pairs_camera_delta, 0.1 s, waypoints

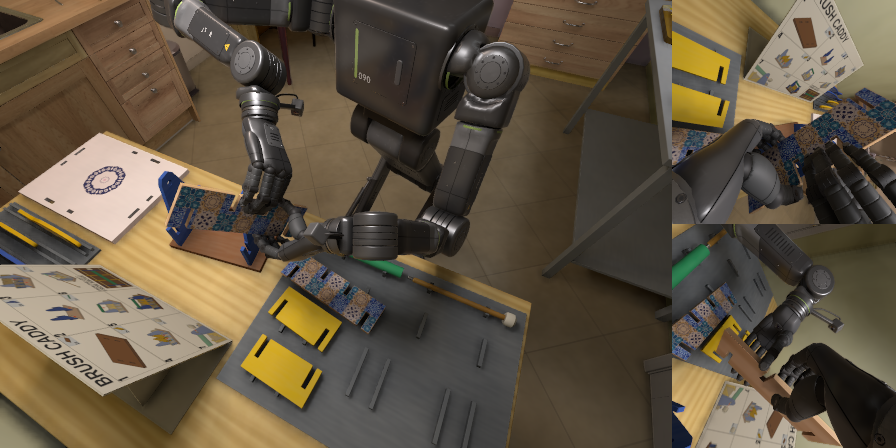R -145 -38 560, -50 81 32, 68 59 -42, 18, tips 15 29 124, 21 62 125, 4 62 125, -13 66 121, -28 66 109. L -125 -11 601, -64 -58 50, 50 -81 -31, 68, tips 15 -7 125, 21 -91 125, 4 -91 125, -13 -91 122, -28 -89 109. Base. Camera 720, -1 -57 -82

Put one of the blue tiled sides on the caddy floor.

R: position x=-1 y=+1 z=+1 rotation rx=-0.1 ry=-0.4 rz=+0.9 grip=-8 thumb thumb_x=+0 thumb_y=+4 thumb_z=+0 index index_x=+0 index_y=-4 index_z=+0 middle middle_x=+0 middle_y=-4 middle_z=+1 ring ring_x=+0 ring_y=-4 ring_z=+0 little little_x=+0 little_y=-4 little_z=+0 | L: position x=+0 y=-1 z=-1 rotation rx=-0.5 ry=-0.2 rz=+0.1 grip=-14 thumb thumb_x=+0 thumb_y=-46 thumb_z=-12 index index_x=-1 index_y=+26 index_z=-2 middle middle_x=+1 middle_y=+16 middle_z=-2 ring ring_x=+1 ring_y=+8 ring_z=+0 little little_x=+0 little_y=+2 little_z=+1 | base forward=+0 left=+0 turn_left=+0.0
